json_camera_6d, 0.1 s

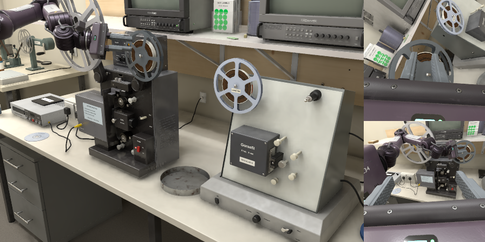R -599 -221 844, 34 -25 91, 94 13 -31, 110. L -178 -257 1251, 99 8 6, -7 97 -21, 24. Camera 1458, -2 -94 -34
{"right": {"position": [-0.599, -0.221, 0.844], "rotation": [0.042, -0.959, -0.282, 0.940, 0.133, -0.314], "gripper": 0.110}, "left": {"position": [-0.178, -0.257, 1.251], "rotation": [0.074, -0.208, -0.975, -0.070, 0.975, -0.213], "gripper": 0.024}}

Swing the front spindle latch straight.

{"right": {"position": [-0.599, -0.221, 0.844], "rotation": [0.040, -0.959, -0.282, 0.940, 0.132, -0.314], "gripper": 0.110}, "left": {"position": [-0.177, -0.253, 1.253], "rotation": [0.069, -0.176, -0.982, -0.026, 0.984, -0.178], "gripper": 0.024}}
